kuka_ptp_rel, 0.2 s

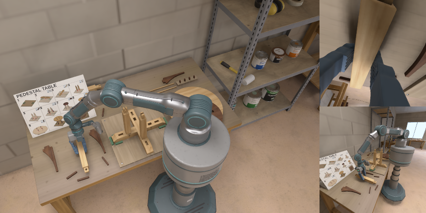R joints -53 80 60 21 53 -138, 355 550 771, -34 2 -94, -6 -100 0, 33. Torso joints 314. Base. Camera -563 516 2247, 55 -28 -79, -43 -90 2

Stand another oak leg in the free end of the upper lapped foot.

PTP_REL {A1 -0.27, A2 -5.64, A3 6.31, A4 -4.82, A5 -1.17, A6 7.68}
GRIP(23.2)
